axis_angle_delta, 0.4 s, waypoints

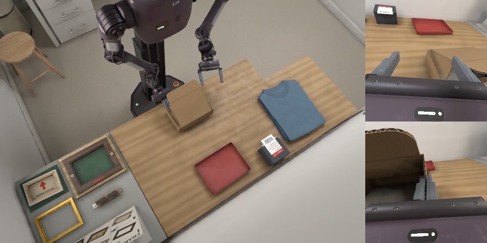R 320 -108 91, 100 -2 6, -1 -100 -2, 2. L 324 172 152, 89 -33 -31, -31 -95 9, 107. Base. Camera 853 -415 1479, -29 22 -93, 53 85 4

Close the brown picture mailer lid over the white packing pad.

right position: 0.0 0.0 0.0; rotation: 0.60 -0.80 -0.05 0.2; gripper: 0.0
left position: 5.7 -0.5 2.1; rotation: 0.01 0.73 -0.69 17.1
base: 0.0 0.0 0.0
